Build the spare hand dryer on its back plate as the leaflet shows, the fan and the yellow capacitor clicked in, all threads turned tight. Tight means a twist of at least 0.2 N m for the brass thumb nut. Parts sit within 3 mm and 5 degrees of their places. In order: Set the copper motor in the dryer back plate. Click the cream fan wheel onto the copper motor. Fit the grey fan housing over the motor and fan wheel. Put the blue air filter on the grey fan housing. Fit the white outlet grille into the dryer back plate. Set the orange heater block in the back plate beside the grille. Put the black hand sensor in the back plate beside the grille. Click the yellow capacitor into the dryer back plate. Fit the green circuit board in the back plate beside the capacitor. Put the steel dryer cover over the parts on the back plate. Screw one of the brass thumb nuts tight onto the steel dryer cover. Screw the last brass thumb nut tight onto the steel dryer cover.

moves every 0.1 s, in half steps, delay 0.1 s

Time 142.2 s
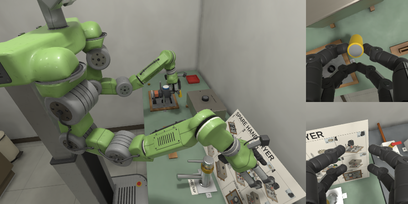C535 R572619322570571491487500401036t519474647i518526647m482526646r482474647e463612346 L526645488520598506468512406018t518514645i518481645m482496645r482504645e446614461

L441522610509518511500
L441528608505518512500
L444534606501516516500
L446544602496516520500
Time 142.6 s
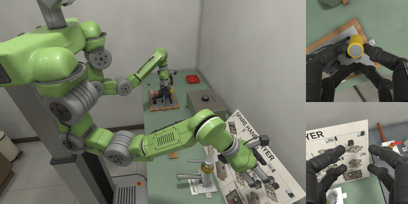C535 R572619322570571491487500401036t519474647i518526647m482526646r482474647e463612346 L514649511515598509455515412018t518514645i518481645m482496645r482504645e445616466

L455564587492514519500
L465580565491512515500
L477584540493510510500
L486578519498506506500
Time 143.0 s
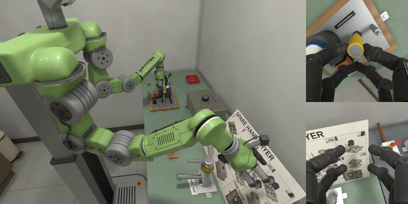C535 R572619323570571491487500401036t519474647i518526647m482526646r482474647e463612346 L504662529503600502444503417018t518514645i518481645m482496645r482504645e448617475

L494564506500504504500
L498548500
L500526498
hold
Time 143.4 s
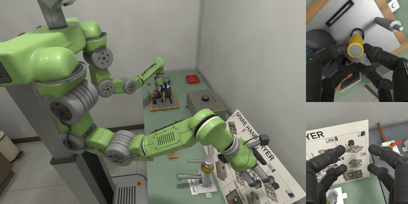C535 R572619322570571491487500401036t519474647i518526647m482526646r482474647e463612346 L503676531500600500441499419018t518514645i518481645m482496645r482504645e449622477

L498500500
hold
Le500522500
L498500496502500498500
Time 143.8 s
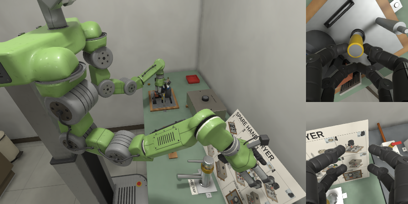C535 R572619322570571491487500401036t519474647i518526647m482526646r482474647e463612346 L503677531500600500441500419018t518514645i518481645m482496645r482504645e449624477

L496504494502500496500
L494504494
L496504496
L498506498
